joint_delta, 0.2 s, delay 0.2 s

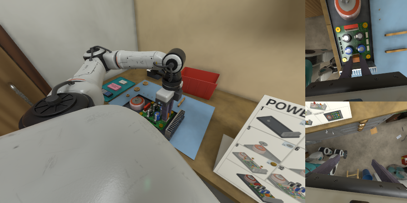R joints 30 116 -7 120 123 -100 24, 275 -416 216, 0 0 -100, 0 -100 0, 128. L joints 86 74 -79 129 -86 97 -14, 342 304 64, 0 0 -100, 93 36 0, 25. Torso joints 364. Base. Head 58 42. Camera 115 70 440, 40 63 -67, 84 -54 0

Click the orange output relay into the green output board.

R493500506499500501501500 L481503490500479481495475 B500500500 E499500
